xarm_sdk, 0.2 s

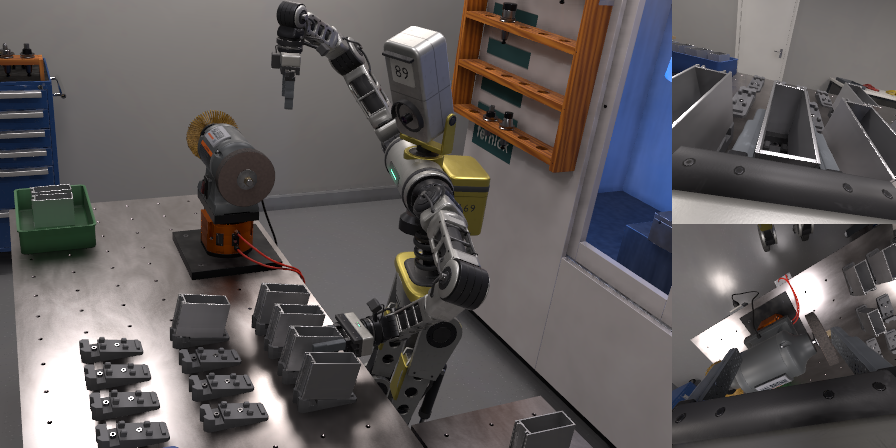R 392 -98 494, 0 0 -100, 0 100 0, 110. L 341 398 86, 96 27 -1, 27 -96 0, 44. Base. Camera 531 1754 1010, -14 -90 -42, -99 12 8
right.set_servo_cartesian([391.6, -98.1, 493.8, 179.9, 0.1, 179.9])
right.set_gripper_position(850)
left.set_servo_cartesian([341.2, 397.7, 86.0, -176.3, -89.5, 12.1])
left.set_gripper_position(338)
base.move(0.0, 0.0, 0.0)

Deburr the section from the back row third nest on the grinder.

right.set_servo_cartesian([391.3, -98.4, 494.0, 179.9, 0.1, 179.9])
left.set_servo_cartesian([346.8, 396.6, 117.9, -82.4, -88.3, -82.8])
left.set_gripper_position(258)
